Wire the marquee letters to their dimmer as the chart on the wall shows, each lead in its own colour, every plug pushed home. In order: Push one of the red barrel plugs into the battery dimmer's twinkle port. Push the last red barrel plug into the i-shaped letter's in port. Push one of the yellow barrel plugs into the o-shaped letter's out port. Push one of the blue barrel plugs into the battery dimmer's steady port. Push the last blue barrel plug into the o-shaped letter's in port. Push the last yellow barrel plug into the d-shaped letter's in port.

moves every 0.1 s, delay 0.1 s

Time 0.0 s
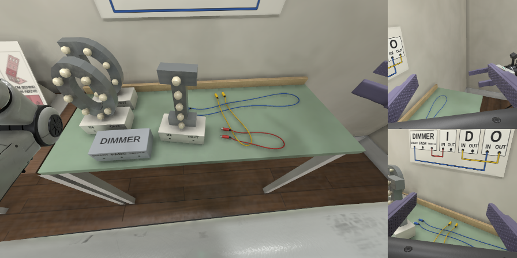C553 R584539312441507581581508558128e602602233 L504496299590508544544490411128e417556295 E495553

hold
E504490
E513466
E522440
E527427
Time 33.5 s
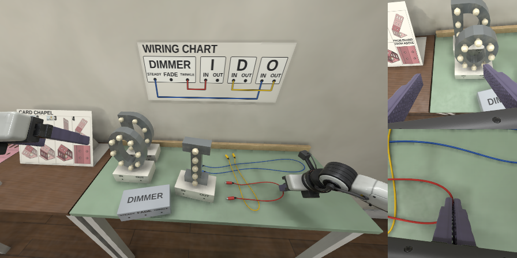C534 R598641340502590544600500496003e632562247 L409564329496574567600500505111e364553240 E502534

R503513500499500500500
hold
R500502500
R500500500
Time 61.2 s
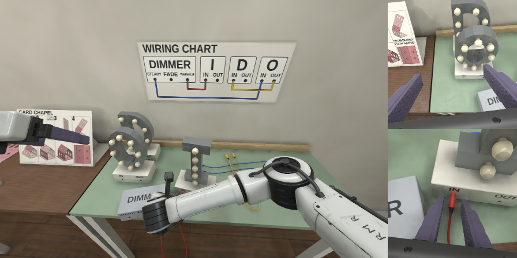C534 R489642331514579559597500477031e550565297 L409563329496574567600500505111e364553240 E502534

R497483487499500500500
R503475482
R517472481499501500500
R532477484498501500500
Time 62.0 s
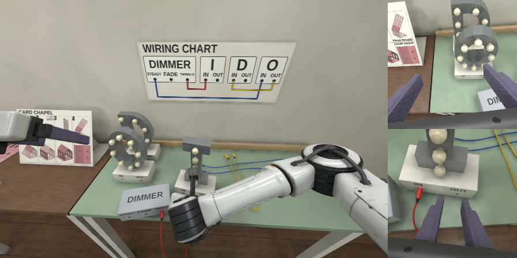C534 R512627321513582556597501477031e575556299 L409563329497574567600500505111e364553240 E502534

R554495497498500499500
R555495496498500499500
R554495497498501500500
R554495497498501500500e554486469
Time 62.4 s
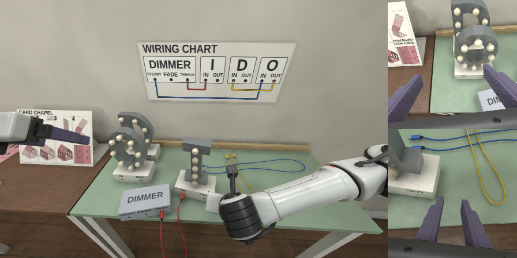C534 R533625319513583554597500477031e594552293 L409564329497574567600500505111e364554240 E502534

R553495497498500500500e552484463
R553495496498500500500e550486456
R553495496498500500500e546488450
R554495497498500500500e541490444
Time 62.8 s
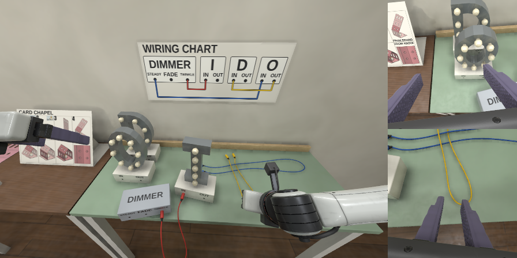C534 R557623318512585552597500477031e618546276 L409563329497574567600500505111e364553240 E502534

R554495497498500500500
R553495497498500500500
R553495496
R554495497498501500500
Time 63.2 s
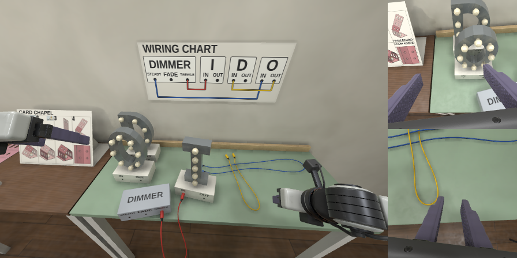C534 R583620316511586549597500478031e636543242 L409564329497574567600500505111e364553240 E502534

R554495497
R553495497498500500500
R552495497
R546495498499500500500
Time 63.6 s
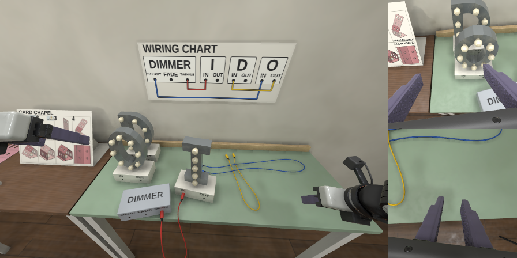C534 R604618315511588547597500477031e638544225 L409563329497574567600500505111e364553240 E502534

R536496498
R522498499
R509499499
hold
